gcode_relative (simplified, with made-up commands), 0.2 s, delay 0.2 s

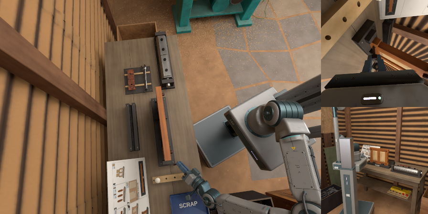R 528 -11 108, 21 -86 -46, 52 -30 80, 15. Base. Camera 602 -89 1072, -14 -26 -96, -88 48 0

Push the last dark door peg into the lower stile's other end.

G91 G1 X-7.2 Y-9.9 Z-6.8 A1.4 B-7.5 C-3.4 S0.3
